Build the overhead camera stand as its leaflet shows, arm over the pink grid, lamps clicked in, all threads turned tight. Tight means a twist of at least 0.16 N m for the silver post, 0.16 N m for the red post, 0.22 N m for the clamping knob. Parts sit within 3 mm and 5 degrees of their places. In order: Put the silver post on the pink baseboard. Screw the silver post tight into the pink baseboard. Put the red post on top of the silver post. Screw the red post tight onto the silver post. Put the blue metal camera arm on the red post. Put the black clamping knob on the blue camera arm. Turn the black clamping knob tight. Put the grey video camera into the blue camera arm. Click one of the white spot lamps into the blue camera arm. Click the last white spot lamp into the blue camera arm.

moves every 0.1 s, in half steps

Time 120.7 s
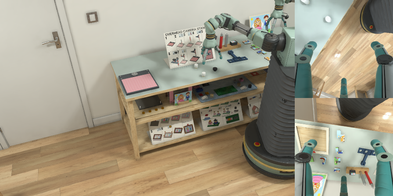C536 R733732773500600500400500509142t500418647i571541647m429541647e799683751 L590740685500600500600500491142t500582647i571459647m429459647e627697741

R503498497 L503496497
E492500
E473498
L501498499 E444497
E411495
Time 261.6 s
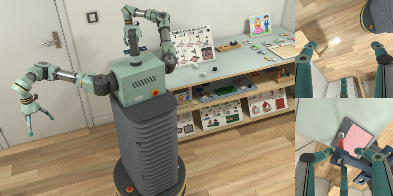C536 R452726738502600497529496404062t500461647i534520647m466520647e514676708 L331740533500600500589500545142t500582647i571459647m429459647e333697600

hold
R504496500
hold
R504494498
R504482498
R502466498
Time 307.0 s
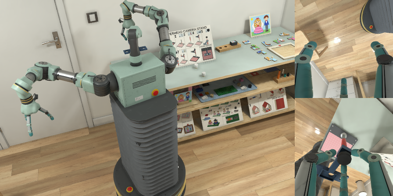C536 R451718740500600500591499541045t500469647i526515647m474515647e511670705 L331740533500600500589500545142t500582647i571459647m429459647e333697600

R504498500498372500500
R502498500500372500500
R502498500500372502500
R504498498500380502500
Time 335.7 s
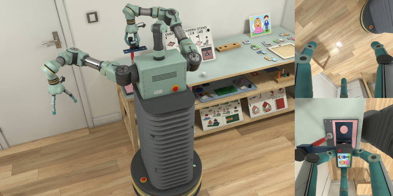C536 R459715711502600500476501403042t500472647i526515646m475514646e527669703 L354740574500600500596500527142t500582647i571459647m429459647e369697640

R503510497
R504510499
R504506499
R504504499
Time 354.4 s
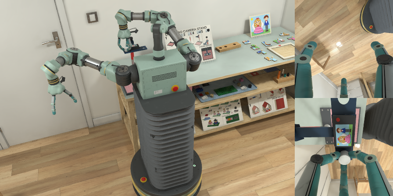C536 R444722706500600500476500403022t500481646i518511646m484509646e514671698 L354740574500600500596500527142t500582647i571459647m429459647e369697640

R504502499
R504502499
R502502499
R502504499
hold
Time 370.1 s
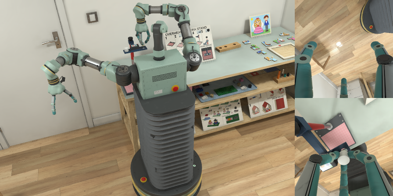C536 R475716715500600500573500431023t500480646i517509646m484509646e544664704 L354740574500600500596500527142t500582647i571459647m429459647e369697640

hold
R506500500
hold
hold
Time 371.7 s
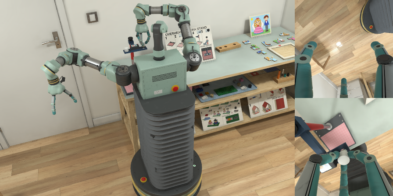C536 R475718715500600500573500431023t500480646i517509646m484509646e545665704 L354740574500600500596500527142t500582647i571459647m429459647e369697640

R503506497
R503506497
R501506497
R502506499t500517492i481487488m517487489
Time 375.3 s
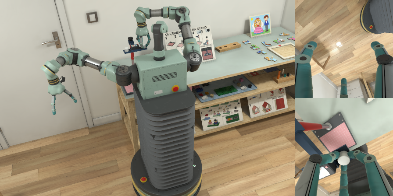C536 R476723715500600501573501431022t500480645i517509646m484509645e545668706 L355740574500600500596500527142t500582647i571459647m429459647e370697640

R502490499
R502490499
Rt500520490i475485483m525485483
Rt500521489i473484482m526484482
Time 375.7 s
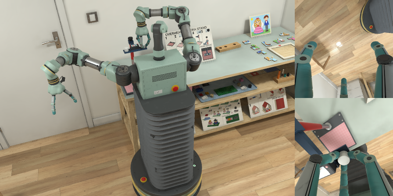C536 R475723715500600500573500431023t500480645i517510646m484510646e545668706 L354740574500600500596500527142t500582647i571459647m429459647e369697640

Rt500523488i472483480m527484480
hold
hold
R503498497
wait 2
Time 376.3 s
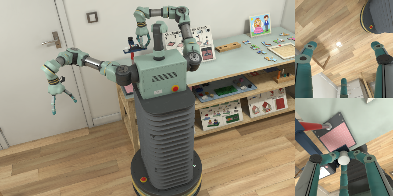C536 R475723715500600500573500431023t500480645i517510646m484510645e545668706 L354740574500600500596500527142t500582647i571459647m429459647e369697640

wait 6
Rt500512495i485491492m515491492
R504492499t500499500i499500500m501500500
R504490499t500498500i501501500m499501500
Rt500498500i502501500m498501500
Rt500497499i503501499m497501499
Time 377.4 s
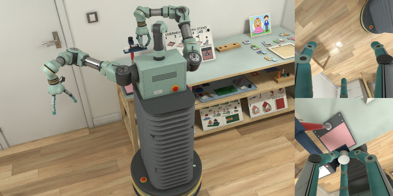C536 R476722715500600500573500431028t500477646i519511646m481511646e545667706 L354740574500600500596500527142t500582647i571459647m429459647e369697640

Rt500492500i508504500m492504500
Rt500487500i512507500m487507500
Rt500489501
hold
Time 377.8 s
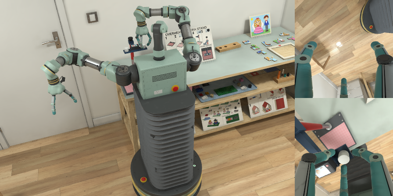C536 R476722715500600500573500431053t500465646i530517646m470517646e545667706 L354740574500600500596500527142t500582647i571459647m429459647e369697640

Ri503502500
Rt500499500
Rt500499500
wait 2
R502488499
R502472499
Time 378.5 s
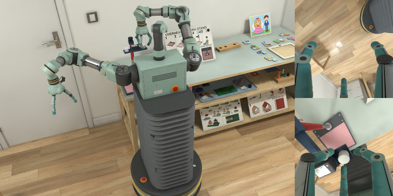C536 R475721715500600500573500431057t500463646i531518646m468518646e545667706 L354740574500600500596500527142t500582647i571459647m429459647e369697640

R505450490
R510432473
R519426443
R528434406
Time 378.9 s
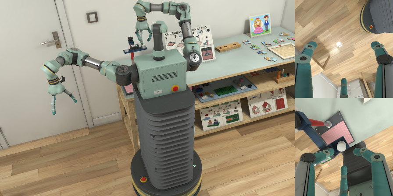C536 R477710709500600500573500431057t500463646i531518646m468518646e546661702 L354740574500600500596500527142t500582647i571459647m429459647e369697640

R535448378
R540460368
R536470382
R528478406
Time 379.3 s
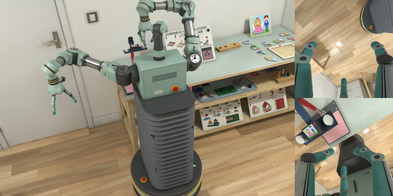C536 R483703687500600501573501431057t500463646i531518646m468518646e552654697 L355740574500600500596500527142t500582647i571459647m429459647e369697640

R518486441
R509492472498500501500
R505498490
hold
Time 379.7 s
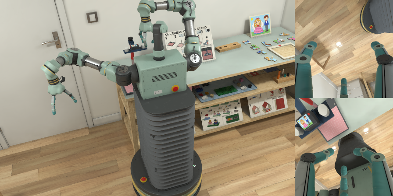C536 R484702681500600500573500431057t500463646i531518646m468518646e552653696 L354740574500600500596500527142t500582647i571459647m429459647e370697640

hold
hold
hold
hold
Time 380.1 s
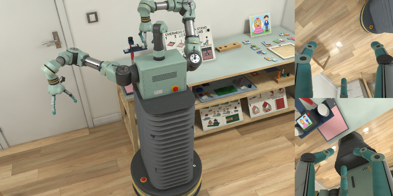C536 R484702681500600500573500431057t500463646i531518646m468518646e552653696 L354740574500600500596500527142t500582647i571459647m429459647e370697640

hold
hold
hold
hold
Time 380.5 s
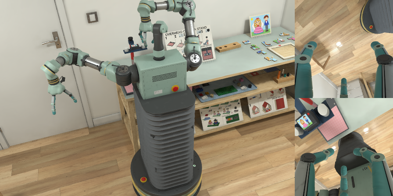C536 R484702681500600500573500431057t500463646i531518646m468518646e552653696 L354740574500600500596500527142t500582647i571459647m429459647e369697640

done
